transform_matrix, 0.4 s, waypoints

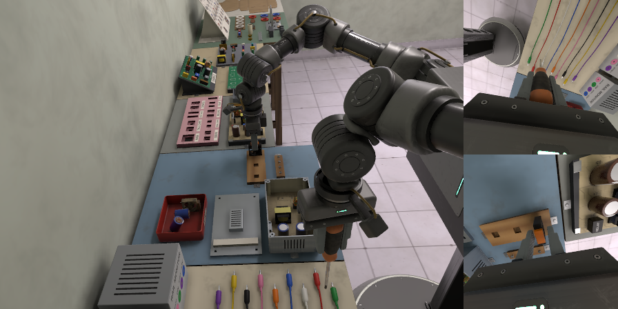R 559 -371 59, -1 0 -100, 1 -100 0, 27. L 420 223 272, 0 0 -100, 98 18 0, 29. Camera 528 615 782, 9 -79 -61, -99 -4 -10
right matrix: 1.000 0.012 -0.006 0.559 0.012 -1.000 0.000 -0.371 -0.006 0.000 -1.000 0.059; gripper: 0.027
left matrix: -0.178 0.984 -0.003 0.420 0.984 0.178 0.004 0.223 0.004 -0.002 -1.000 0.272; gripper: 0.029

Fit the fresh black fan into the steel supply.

right matrix: 1.000 0.012 -0.004 0.559 0.012 -1.000 -0.001 -0.371 -0.004 0.001 -1.000 0.057
left matrix: -0.179 0.984 -0.003 0.420 0.984 0.180 0.003 0.224 0.004 -0.002 -1.000 0.272; gripper: 0.000
